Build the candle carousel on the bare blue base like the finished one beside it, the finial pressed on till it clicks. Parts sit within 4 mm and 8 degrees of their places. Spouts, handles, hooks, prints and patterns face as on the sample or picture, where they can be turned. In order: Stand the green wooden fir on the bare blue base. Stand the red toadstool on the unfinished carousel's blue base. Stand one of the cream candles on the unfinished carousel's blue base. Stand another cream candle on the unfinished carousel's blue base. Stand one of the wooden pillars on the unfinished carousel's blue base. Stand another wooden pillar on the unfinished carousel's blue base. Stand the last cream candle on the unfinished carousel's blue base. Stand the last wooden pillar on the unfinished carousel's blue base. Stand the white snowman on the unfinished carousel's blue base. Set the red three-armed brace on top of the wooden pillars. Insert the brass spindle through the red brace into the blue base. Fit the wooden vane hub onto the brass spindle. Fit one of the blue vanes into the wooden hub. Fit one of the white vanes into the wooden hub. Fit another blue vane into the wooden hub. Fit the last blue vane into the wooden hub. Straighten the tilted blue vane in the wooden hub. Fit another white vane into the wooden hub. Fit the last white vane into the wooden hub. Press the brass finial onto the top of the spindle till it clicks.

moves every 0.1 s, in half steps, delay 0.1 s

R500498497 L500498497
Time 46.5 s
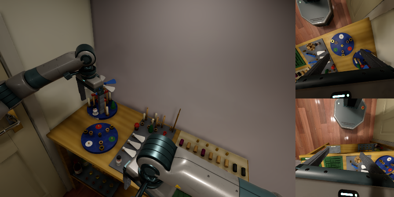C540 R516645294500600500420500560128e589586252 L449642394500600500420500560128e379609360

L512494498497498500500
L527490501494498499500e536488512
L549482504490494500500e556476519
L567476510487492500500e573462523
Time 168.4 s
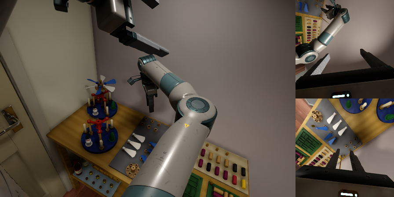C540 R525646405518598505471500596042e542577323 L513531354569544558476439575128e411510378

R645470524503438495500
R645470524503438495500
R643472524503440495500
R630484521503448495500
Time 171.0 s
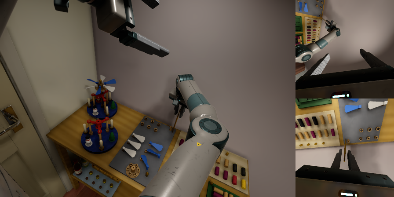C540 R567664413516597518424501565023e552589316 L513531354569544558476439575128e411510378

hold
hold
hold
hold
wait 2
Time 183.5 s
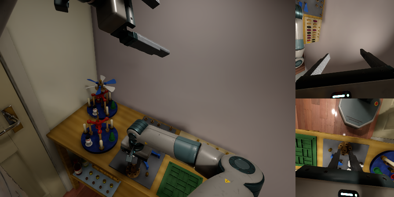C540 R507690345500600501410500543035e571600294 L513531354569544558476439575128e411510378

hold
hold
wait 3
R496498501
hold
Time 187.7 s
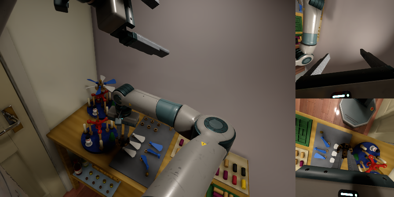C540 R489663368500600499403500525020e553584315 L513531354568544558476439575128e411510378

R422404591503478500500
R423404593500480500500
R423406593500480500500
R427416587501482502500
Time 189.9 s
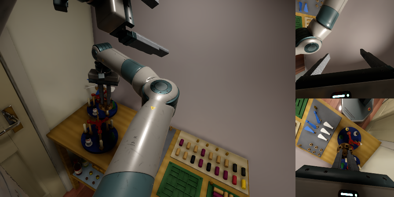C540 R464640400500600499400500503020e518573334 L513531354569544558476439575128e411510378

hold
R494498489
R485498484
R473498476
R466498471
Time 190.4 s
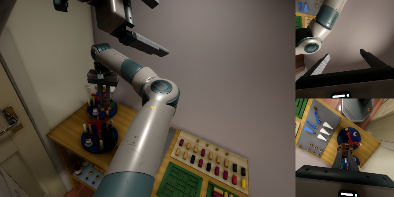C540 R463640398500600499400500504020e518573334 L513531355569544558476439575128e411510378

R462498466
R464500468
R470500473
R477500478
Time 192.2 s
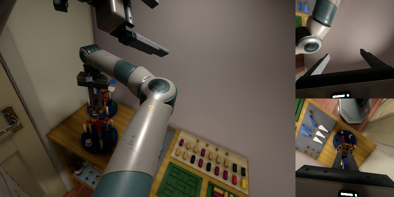C540 R455640392500600499400500503020e517573334 L513531354569544558476439575128e411510378

R499500496
R499504496500502500500
R499508496
R500512497
R500514497
R500514497
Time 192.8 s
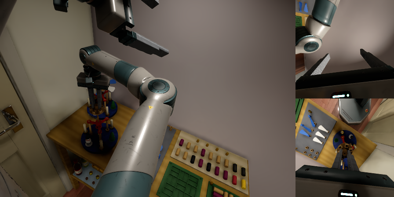C540 R455642392500600499400500504020e517573335 L513531354569544558476439575128e411510378

R500512497
R500512497
R500512497
R500514497
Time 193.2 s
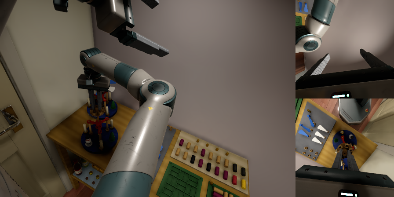C540 R455644392500600499400500504020e517575335 L513531354569544558476439575128e411510378

R500514497
R500514497
R500514497
R502514496
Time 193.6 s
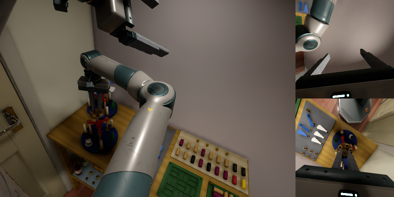C540 R454647392500600499400500504020e517576335 L513531354569544558476439575128e411510378

R502514496
R502512496
R499512496
R499512496
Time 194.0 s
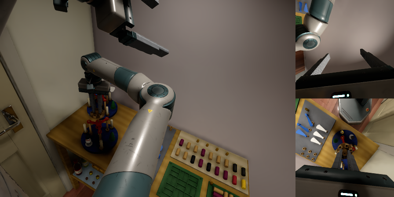C540 R455649392500600499400500504020e517578335 L513531354569544558476439575128e411510378

R499512496
R500514497
R500514497
R500514497
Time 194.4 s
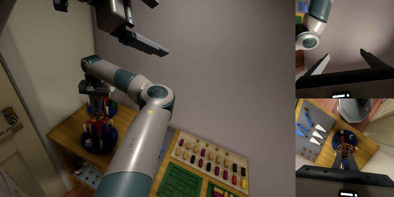C540 R455651392500600499400500504020e517579335 L513531354569544558476439575128e411510378

R500510497
R500506497
R500498497
hold
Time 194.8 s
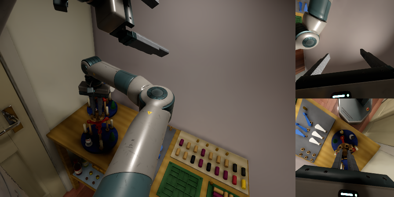C540 R454653392500600499400500504020e517580335 L513531354569544558476439575128e411510378

hold
hold
hold
hold
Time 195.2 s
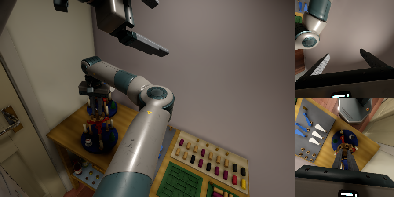C540 R454653392500600499400500504020e517580335 L513531355569544558476439575128e411510378

R500498497500500500513
hold
R497498497
R499494496
R499478496
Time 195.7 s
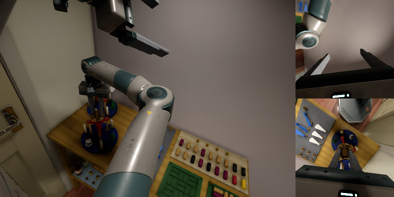C540 R454653392500600499400500504033e517580335 L513531354569544558476439575128e411510378

R502458496
R509438492500498500500
R523432484
R549454468500492500500
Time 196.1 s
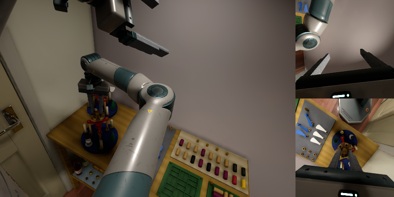C540 R455648392500600499400500504033e517577335 L513531355569544558476439575128e411510378

R573490454500488500500
R594526442500484500500
R608552433500482500500
R613568430500480500500
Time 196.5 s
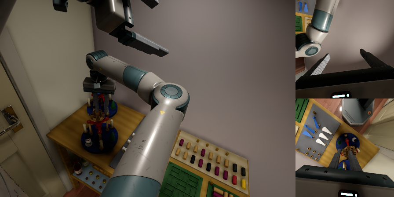C540 R464644387500600499400500499033e527575331 L512531354569544558476439575128e411510378

R614576428500480500500
R613578427500480500500
R615578426500480500500
R616578427500478500500
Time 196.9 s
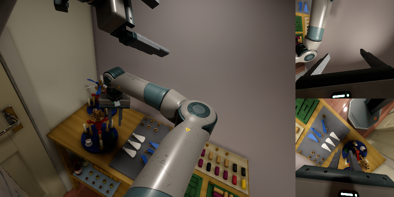C540 R482656376500600500401500488033e546581321 L513531354569544558476439575128e411510378

R614578428500478500500
R614578428500478500500
R614578428500480500500
R614578428499480498500
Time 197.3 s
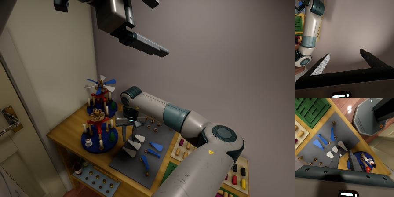C540 R500668365499600500403500476033e561589307 L513531354569544558476439575128e411510378

R611578431499480498500e568538406
R596580438499482498500e556536416
R579580449500484500500e542538430
R554572464e523536456
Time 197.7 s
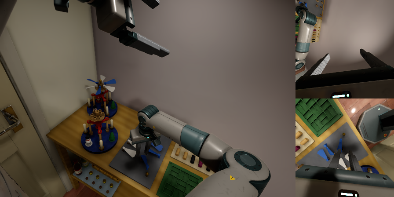C540 R518681355500600500406500466033e572595293 L513531354569544558476439575128e411510378

R531560481
R512538490
hold
R499506498
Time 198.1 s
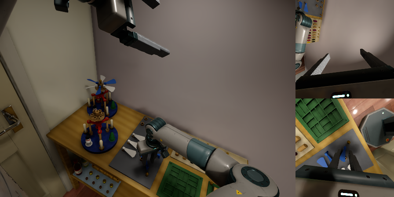C540 R525691351499600500408499462033e576600287 L513531354569544558476439575128e411510378

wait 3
R499498498
hold
R497498500
hold
hold
R498504501500500500491
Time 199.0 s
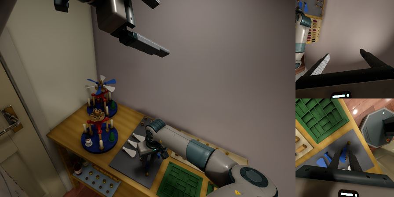C540 R525692351500600500408500462033e575601287 L513531354569544558476439575128e411510378

R498512501
R497522500
R497528500
R499526498
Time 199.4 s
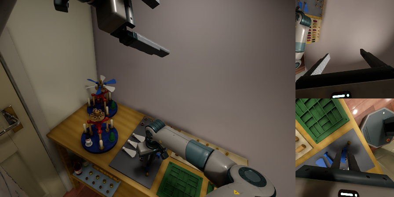C540 R525694351500600500408500462024e575602287 L513531354569544558476439575128e411510378

R499522498
hold
hold
hold
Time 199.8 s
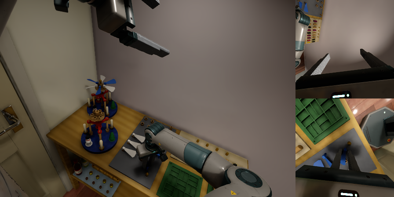C540 R524698351499600500408499462024e574604287 L513531354569544558476439575128e411510378

hold
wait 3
R499498498502500499476
hold
hold
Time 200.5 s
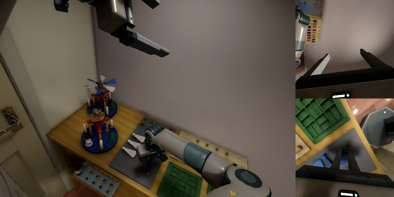C540 R525698351500600500408500462013e574604287 L513531354569544558476439575128e411510378

R496498498
hold
hold
R499492498
R499482498
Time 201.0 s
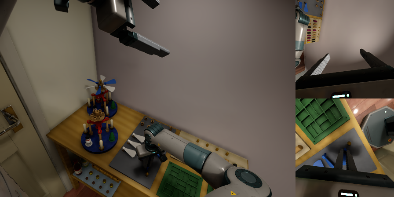C540 R524698351500600501408500462012e575604287 L513531354569544558476439575128e411510378

R499472498
R499466498
R496458501
R489448506500504500500
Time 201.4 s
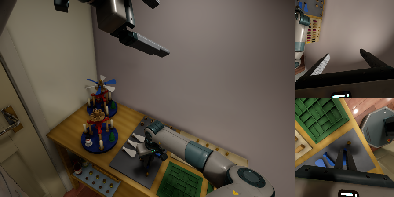C540 R524694351500600501408500462012e575602287 L513531354569544558476439575128e411510378

R474436516500516500500
R453426530503534500500
R433424544504548502500
R419424555506558501500
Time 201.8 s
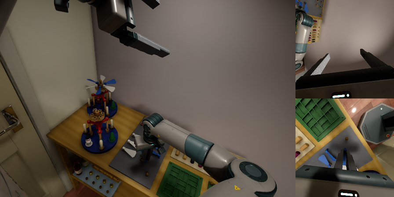C540 R520685354500600501404500472012e574598289 L513531354568544558476439575128e411510378

R412428560506564501500
R409430563507566499500
R409430563507566499500
R409430563509566498500
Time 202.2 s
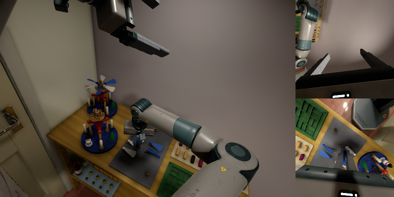C540 R507673363501600504400501506012e567594300 L513531354568544558476439575128e411510378

R409432563509566498500e426462577
R411430562509566498500
R411430562509568498500
R411432562507568497500
